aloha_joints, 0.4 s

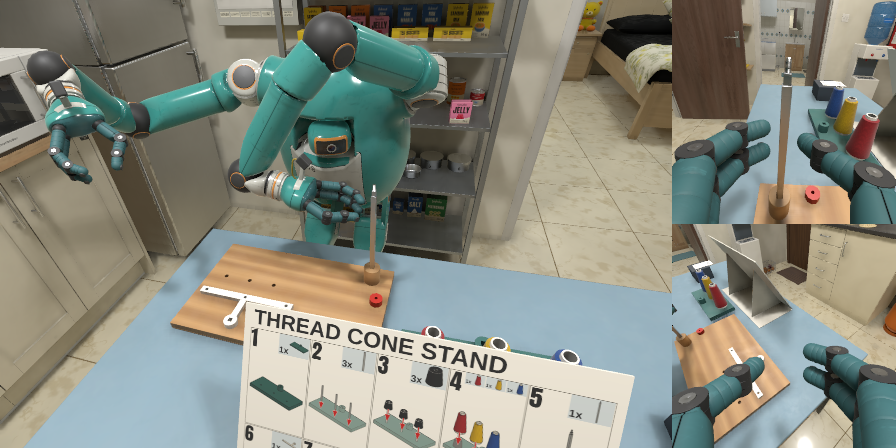R joints 56 69 3 100 102 -76 69, 556 -264 1127, 48 69 -53, 82 -57 0, 34, tips 0 -26 146, 12 25 147, -12 25 147. L joints 143 8 -133 93 -58 110 79, 399 153 1003, -1 98 -21, 100 2 0, 23, tips 0 21 145, 12 -20 146, -12 -20 146. Torso joints 437. Base. Camera 962 313 1409, -75 -27 -60, -30 95 -4
[2.493, 0.142, -2.318, 1.618, -1.006, 1.916, 1.385, 0.19, 0.000, 0.021, 0.145, 0.012, -0.020, 0.146, -0.012, -0.020, 0.146, 0.969, 1.211, 0.054, 1.741, 1.786, -1.332, 1.197, 0.27, 0.000, -0.026, 0.146, 0.012, 0.025, 0.147, -0.012, 0.025, 0.147, 0.437, 0.000, 0.000, 0.000]

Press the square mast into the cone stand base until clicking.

[2.487, 0.195, -2.351, 1.697, -1.041, 1.868, 1.409, 0.19, 0.000, 0.022, 0.146, 0.012, -0.020, 0.146, -0.012, -0.020, 0.146, 0.970, 1.212, 0.053, 1.741, 1.786, -1.332, 1.197, 0.27, 0.000, -0.026, 0.146, 0.012, 0.025, 0.147, -0.012, 0.025, 0.147, 0.437, 0.000, 0.000, 0.000]
